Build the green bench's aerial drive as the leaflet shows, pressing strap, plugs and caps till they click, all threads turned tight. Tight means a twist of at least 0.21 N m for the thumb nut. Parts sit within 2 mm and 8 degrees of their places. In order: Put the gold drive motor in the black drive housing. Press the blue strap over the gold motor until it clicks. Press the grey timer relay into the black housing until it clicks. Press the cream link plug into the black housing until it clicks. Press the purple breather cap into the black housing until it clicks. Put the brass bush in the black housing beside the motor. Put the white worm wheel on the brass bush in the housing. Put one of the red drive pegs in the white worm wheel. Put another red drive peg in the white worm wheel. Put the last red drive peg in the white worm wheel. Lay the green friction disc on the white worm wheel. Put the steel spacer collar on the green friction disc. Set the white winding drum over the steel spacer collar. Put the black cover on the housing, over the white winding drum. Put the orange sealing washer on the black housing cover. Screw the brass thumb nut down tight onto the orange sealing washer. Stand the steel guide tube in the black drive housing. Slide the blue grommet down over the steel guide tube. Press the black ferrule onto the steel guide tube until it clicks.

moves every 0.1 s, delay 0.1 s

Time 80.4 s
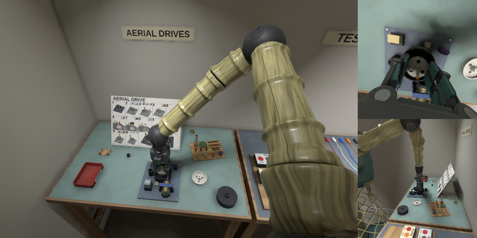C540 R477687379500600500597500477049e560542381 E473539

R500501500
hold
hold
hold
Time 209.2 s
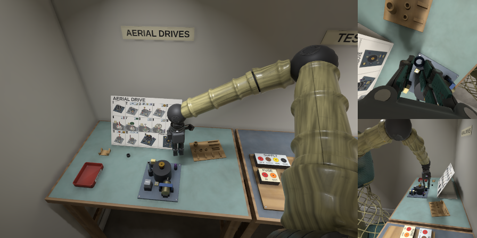C540 R494673396501600500514500401024e594553374 E472539

R448489477e455491512
R450489478e456492510
R455489480e460493508
R461491482e465494506
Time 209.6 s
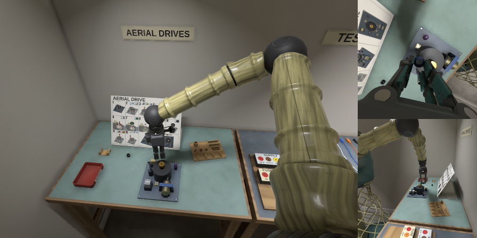C540 R471668387500600500514500401024e574549380 E473539

R469493485e472496504
R476494489e478497502
R484496493e485498501
R490497496e492500501
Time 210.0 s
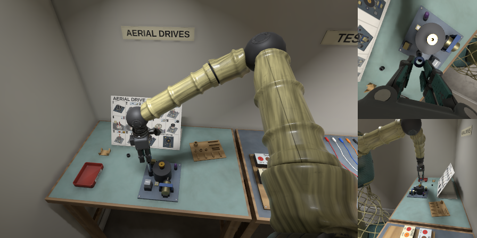C540 R457665380500600500514500401024e561547382 E473539

Re496499500
R499500499
hold
hold
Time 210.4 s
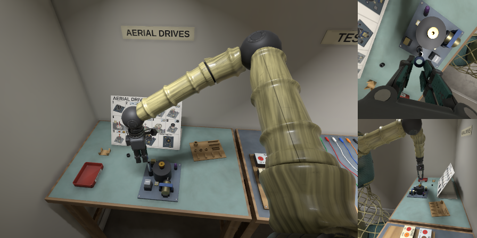C540 R455664379500600500514500401024e559546382 E472539

R504503500
R507507501
R507512501
R505515500e500508502
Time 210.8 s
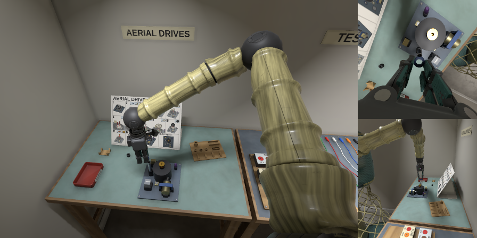C540 R456665379500600500514500401024e560547382 E473539

R502514500e500510503
R500511499
R499507500
R500506499
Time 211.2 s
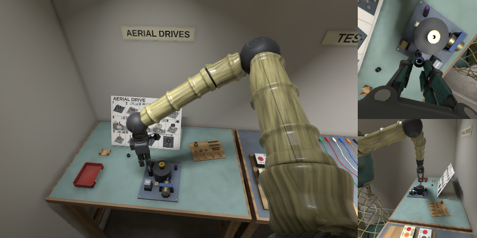C540 R457672379500600500514500401024e560551383 E473539

R500503499
hold
hold
R500505500
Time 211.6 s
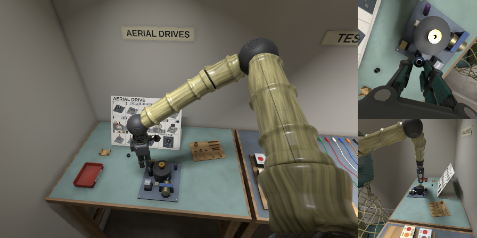C540 R457673379500600500514500401024e559551383 E472539

R500511500
R500519500e495512503
R500524499e492514503
R500524499e493514503
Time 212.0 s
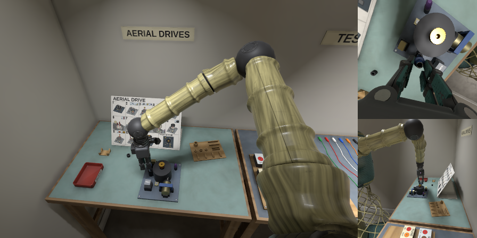C540 R458679379500600500514500401024e558554384 E473539

R500519500e494510502
R500512500e498508502
R500508499501500500510
R499503500501500500507
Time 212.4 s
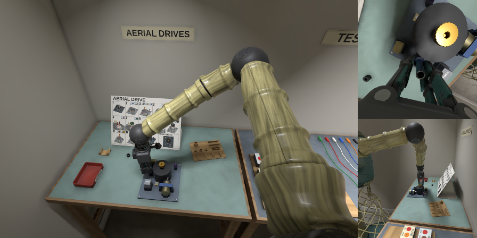C540 R458687379500600500514500401024e555559385 E473539

R499501500
hold
R500499499
hold
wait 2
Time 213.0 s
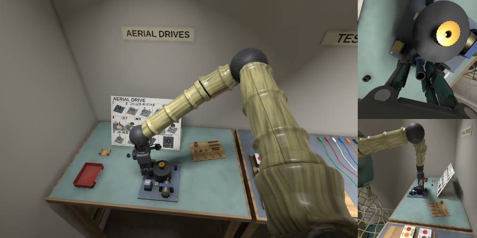C540 R457688379500600500514500401032e555559385 E472539

R500493500
R498486500500500500503
R488486499
R476492500e483501501
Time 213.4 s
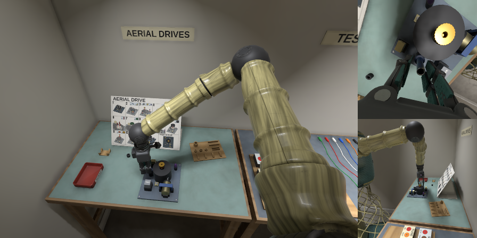C540 R457684379500600501514501401035e555557384 E473539

R466501510
R462509522
R461511536500499500500e465516502
R464512545e471522502
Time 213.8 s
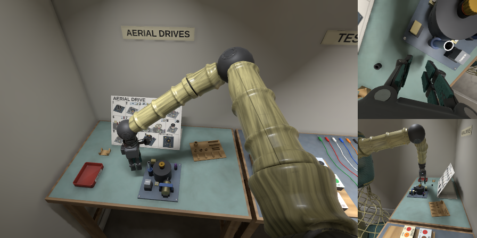C540 R442684386500600500514500401035e544559385 E472539

R469512545500499501500e474522501
R473511542e475519500
R478508534e480516499
R482505526e484513499
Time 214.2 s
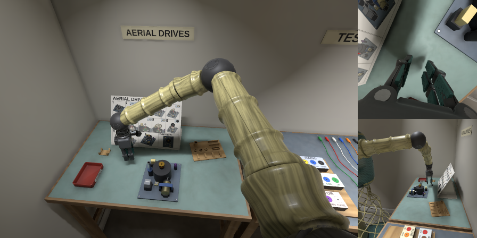C540 R429689404500600499515499401035e531568386 E472539

R489504518501499500500e489509499
R493502511e493504499
R497502505e496504500
hold
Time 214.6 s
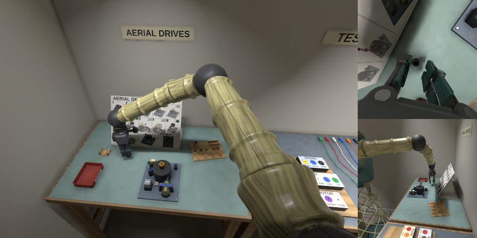C540 R425691411500600499516499401035e526572385 E472539

hold
hold
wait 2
R500504500
R500509501
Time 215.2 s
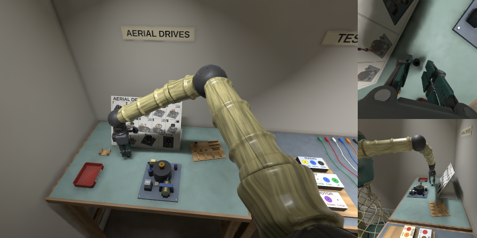C540 R425691411500600500516500401035e525573385 E472539

R501515502
R500517502
R500513500
R500508499
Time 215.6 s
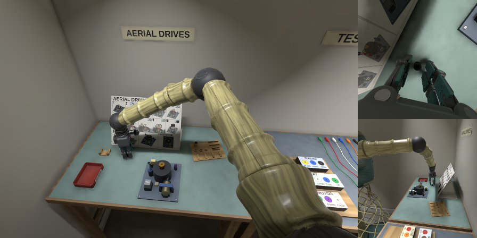C540 R425697412500600500516500401035e524576385 E473539

R500504500
hold
hold
R500499500500500500473
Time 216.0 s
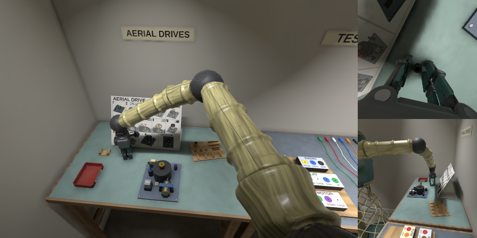C540 R425699412500600500516500401035e523578385 E472539

hold
hold
hold
hold
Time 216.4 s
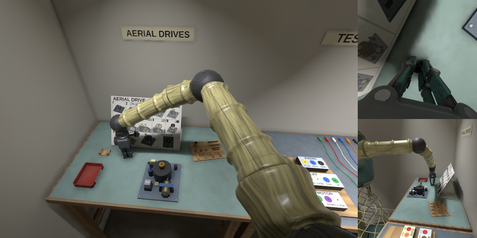C540 R425699412500600500516500401016e523578385 E472539

hold
R500494499e505498502
R502487498e507494501
R507477493e513482501
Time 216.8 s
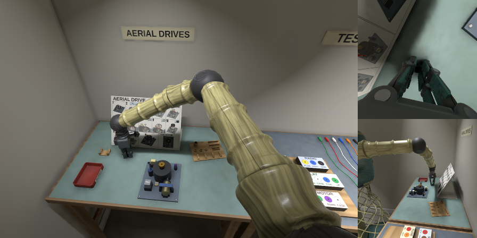C540 R425698412500600500516500401016e524577385 E472539

R514469486e521473501
R524467477e532470501
R532468470e537469500
R536469468e540471499
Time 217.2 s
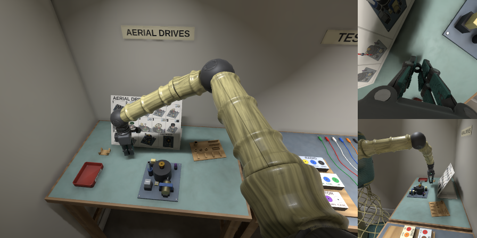C540 R431686406500600501516501401016e533567386 E473539

R535469468e539472497
R533470468e537473495
R532472469e536477494
R529475473e532481494
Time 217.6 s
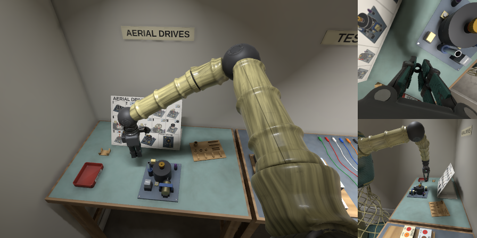C540 R446673393499600501516501401016e549555384 E472539

R525479477e527484494
R519486482e520490495
R514493486
R508501492
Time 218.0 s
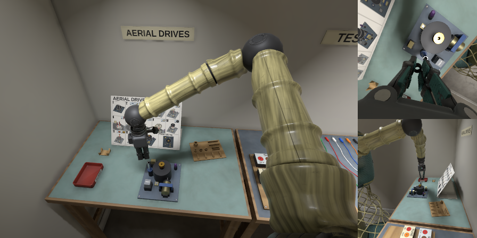C540 R457664383500600500516500401016e561548382 E472539

R503505497
hold
hold
hold
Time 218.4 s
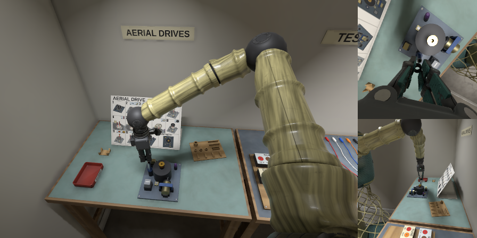C540 R459665380500600500516500401016e563547381 E472539

R504504498
R508509497
R507513498
R503513499
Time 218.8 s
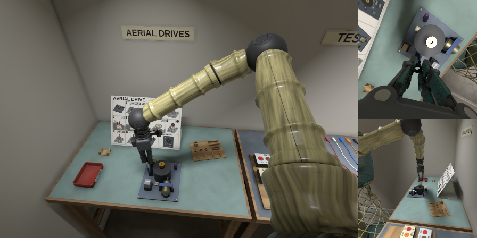C540 R461667380500600500516500401016e564548382 E473539

R500511500e499507502
R499508499e500507502
R500504499
hold
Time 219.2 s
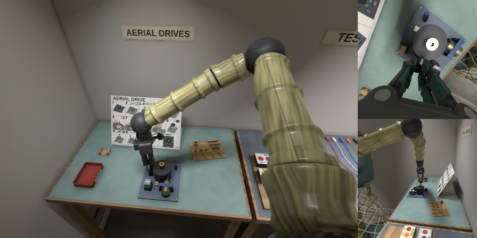C540 R461672380500600500516500401016e564551382 E473539

hold
hold
R500502500
R500504500
R500506500
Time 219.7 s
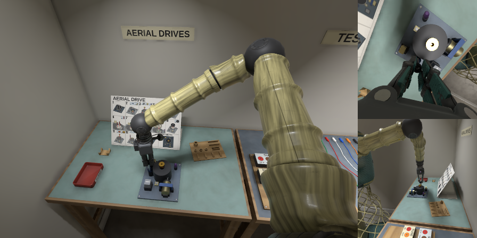C540 R461673380500600500516500401016e563552382 E473539

R500507499
R500509499
R500511499
hold
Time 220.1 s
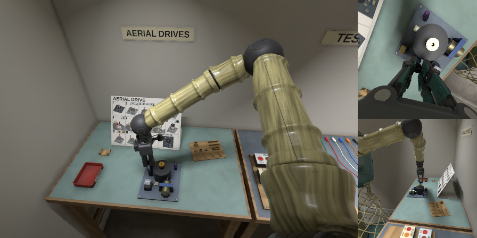C540 R461674380500600500516500401016e563552383 E472539

hold
hold
R501508500
R500506500
R500504500
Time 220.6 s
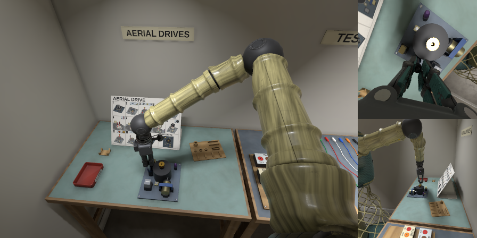C540 R461674380500600500516500401016e562552383 E472539

R500502500500500500510
hold
hold
hold
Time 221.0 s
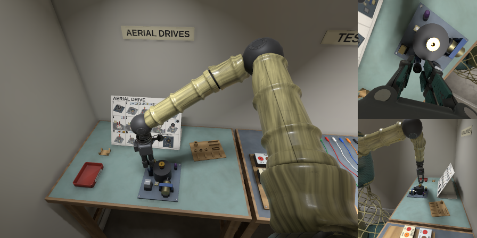C540 R461674380500600500516500401026e562551382 E472539

R500498499
R500494499
R500487499e506495498
R498476498e508490497
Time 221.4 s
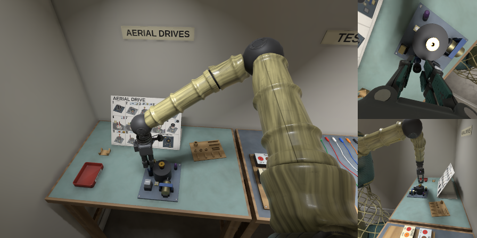C540 R461673380500600500516500401026e563551382 E472539

R495467494500500500540e506483495
R489463485500500500540e498480495
R483466476500500500540e490481496
R481470473500500500533e486483497
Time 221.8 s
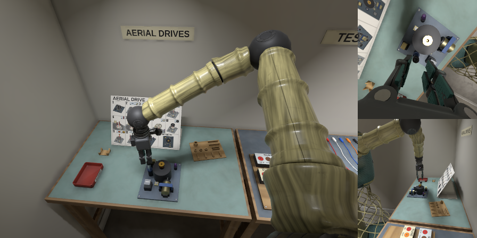C540 R459661377500600500516500401047e564545380 E472539

R482476476
R486481480
R489485485
R493490490
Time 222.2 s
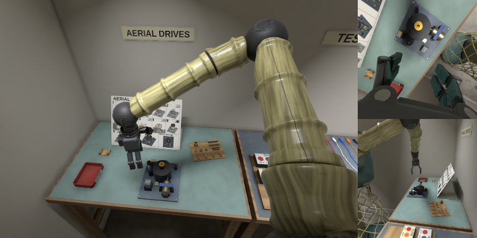C540 R452650366500600501516501401080e559538379 E472539

R495494493
hold
hold
hold
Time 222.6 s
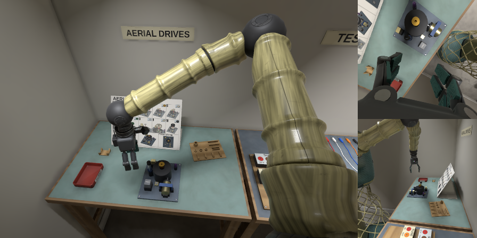C540 R450647363500600500516500401080e556536379 E472539

hold
hold
hold
hold
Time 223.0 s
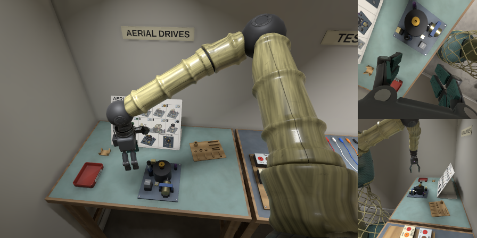C540 R450647363500600500516500401080e556536379 E472539

hold
hold
hold
hold
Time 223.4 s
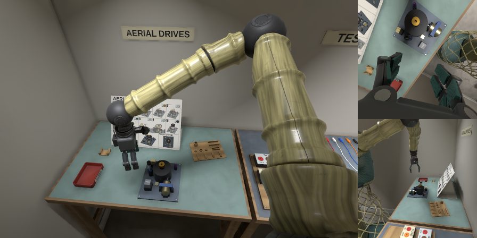C540 R450647363500600500516500401080e556536379 E472539

done
